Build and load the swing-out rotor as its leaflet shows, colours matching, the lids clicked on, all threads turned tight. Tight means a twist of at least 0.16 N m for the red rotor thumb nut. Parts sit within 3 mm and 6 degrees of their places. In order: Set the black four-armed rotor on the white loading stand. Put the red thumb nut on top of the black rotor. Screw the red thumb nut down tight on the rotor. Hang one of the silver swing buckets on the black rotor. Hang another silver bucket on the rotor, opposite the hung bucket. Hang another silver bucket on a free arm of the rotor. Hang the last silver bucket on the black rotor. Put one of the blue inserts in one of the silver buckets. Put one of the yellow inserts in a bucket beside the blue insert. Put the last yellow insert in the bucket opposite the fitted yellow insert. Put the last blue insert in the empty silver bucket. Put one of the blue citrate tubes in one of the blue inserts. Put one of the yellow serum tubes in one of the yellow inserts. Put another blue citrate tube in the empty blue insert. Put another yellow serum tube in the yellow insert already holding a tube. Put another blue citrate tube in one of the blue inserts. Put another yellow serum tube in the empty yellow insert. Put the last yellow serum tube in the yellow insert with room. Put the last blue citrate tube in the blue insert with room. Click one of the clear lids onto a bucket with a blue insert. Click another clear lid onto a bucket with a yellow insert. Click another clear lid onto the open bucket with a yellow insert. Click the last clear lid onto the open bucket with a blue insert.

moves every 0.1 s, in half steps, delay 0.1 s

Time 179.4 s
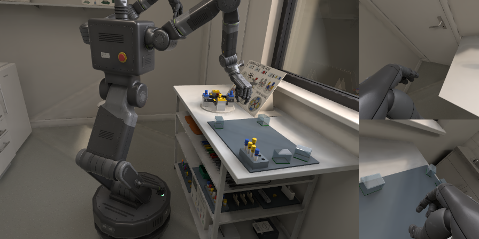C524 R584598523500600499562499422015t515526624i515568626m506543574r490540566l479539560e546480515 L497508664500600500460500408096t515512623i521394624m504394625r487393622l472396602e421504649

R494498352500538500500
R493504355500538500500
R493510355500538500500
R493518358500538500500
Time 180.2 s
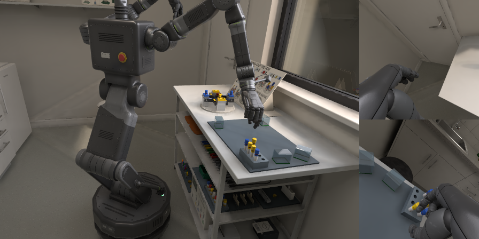C524 R582605465500600501514501401015t515526624i515568626m506543574r490540566l479539560e547487507 L498508664500600500460500408096t515512623i521394624m504394625r487393622l472396602e421504649

R497516459
R497508481499504498500
R498502496499502498500
hold
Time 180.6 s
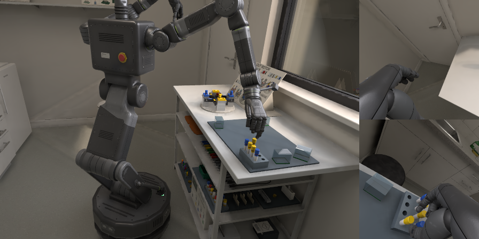C524 R582608459500600500509500400015t515526624i515568626m506543574r490540566l479539560e549490505 L497508664500600500460500408096t515512623i521394624m504394625r487393622l472396602e421504650

hold
R496498502
hold
hold
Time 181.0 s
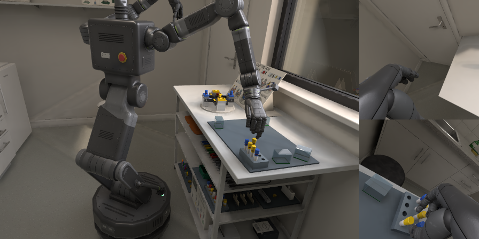C524 R582608459500600500509500400015t515526624i515568626m506543574r490540566l479539560e549490505 L497508664500600500460500408096t515512623i521394624m504394625r487393622l472396602e421504649

R498500501
R498504501
R498512501
R497518504t500502500i500496499
R497522504t500504500i500494499
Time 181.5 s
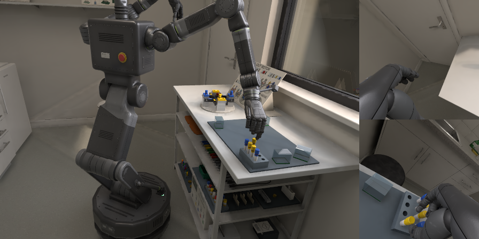C524 R582610458500600500509500400014t515526624i515567626m506543574r490540566l479539560e550493505 L497508664500600500460500408096t515512623i521394624m504394625r487393622l472396602e421504649

R498520501t500504500i500495500
R498514501t500504500i500496500
R498508501t500503500i500496500
Rt500503500i501495500
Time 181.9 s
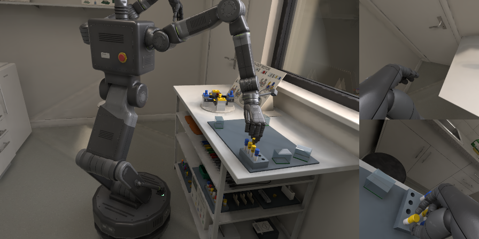C524 R582614459500600500509500400007t515531624i515561625m506543574r490540566l479539560e551495505 L497508664500600500460500408096t515512623i521394624m504394625r487393622l472396602e421504649

R496500502t500499500i500500501
Rt500504499i500497499m500500499l500500499
Rt501508498i501492497m500500497r500500497l500500498
Rt501511497i502490496l501500497
